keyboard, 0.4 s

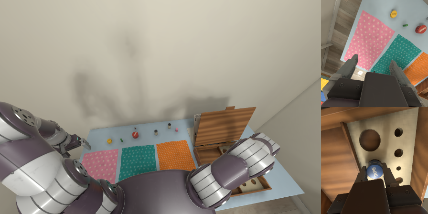R 557 876 268, -1 100 2, 99 1 14, 44. L -452 595 227, 0 100 1, 89 0 46, 94. Base. Camera 929, 0 72 69, 100 0 0

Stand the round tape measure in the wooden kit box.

R> f3 x4
